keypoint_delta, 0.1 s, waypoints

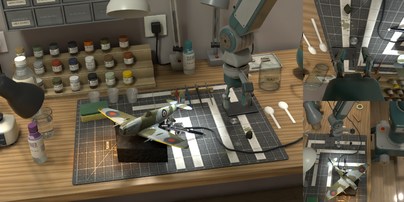R 181 726 1143, 1 100 -1, -97 0 -23, 40. Camera 791, -4 52 85, 100 7 0

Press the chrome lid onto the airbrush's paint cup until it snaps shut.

R500532501
